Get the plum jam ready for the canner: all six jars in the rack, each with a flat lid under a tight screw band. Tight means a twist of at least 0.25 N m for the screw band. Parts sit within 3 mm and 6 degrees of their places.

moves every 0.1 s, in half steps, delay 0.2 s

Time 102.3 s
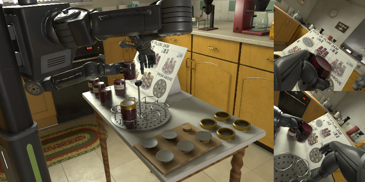C523 R504580504500600501528499596076t513495605i518584606m503584606r489584603l476584588e521517412 L486586536596518480480500402053t514496604i517431605m503430605r489427602l476426591e366595527

R553564329498516499500 L496496500500538500500e491450590
R545566329498514499500 L496498500500538500500
R538570329498514499500 L497498503500540500500
R530578332498514499500 L497500503500540500500
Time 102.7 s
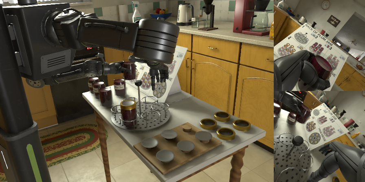C523 R515589479500600501535499594076t513495605i518584606m503584606r489584603l476584588e505526384 L486586535590518460460500409053t514496604i517431605m503430605r489427602l476426591e364589539

R524586340498512499500 L497498503500540500500
R515588371498510499500 L497498503502538501500t499456490l503506501
R506584407 L497498503502538501500
R502562446 L497498501502538501500
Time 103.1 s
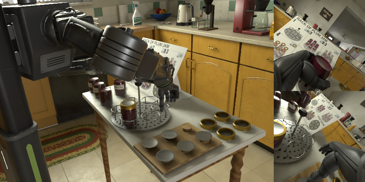C523 R521601453500600501541499591076t513495605i518584606m503584606r489584603l476584588e487526369 L486586535580517442441500419053t514496604i517431605m503430605r489427602l476426591e364581552

L497498503500540500500
L497498503500540500500
L497498503500540500500
L497498503502538501500
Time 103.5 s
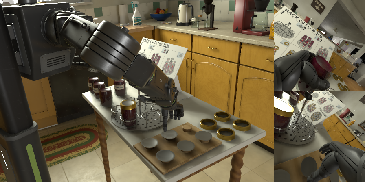C523 R522612442500600500544500590076t513495605i518584606m503584606r489584603l476584588e485524368 L486586534567517427426500432053t512496604i517431605m503430605r489427602l477426591e367571562

L497498501502538501500
L497498501502538501500
L497496501502540501500
L497496503502540501500
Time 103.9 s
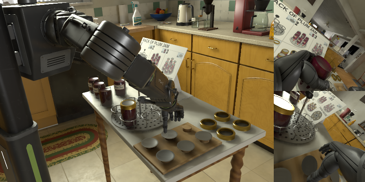C523 R522613441500600500544500590076t513495605i518584606m503584606r489584603l476584588e485524368 L485587534550517415414501449053t512496604i517431605m503430605r489427602l477426591e372561569

L497498503502540501500
L497498501502538501500
L497498501502534501500
L496496498502524501500
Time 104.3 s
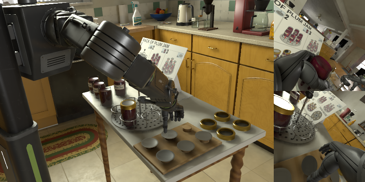C523 R522613441500600500544500590076t513495605i518584606m503584606r489584603l476584588e485524368 L485586533531517407405501468053t512496604i517431605m503430605r489427602l477426591e380554572

hold
hold
L496496498500502500500t502456490l501506501
hold
